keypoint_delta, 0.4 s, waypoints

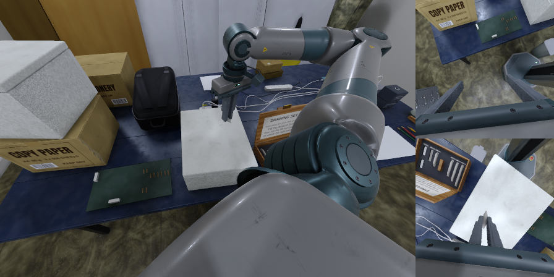R 76 412 434, -1 100 0, -85 -1 -53, 12. L -520 336 -139, 1 95 30, 100 0 -1, 128. Base. Head -45 52. Camera 1449, 0 79 62, 100 0 0

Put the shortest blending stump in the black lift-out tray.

R673524517502500492503500510 L501500500499500500499499500 B500500500 E501499
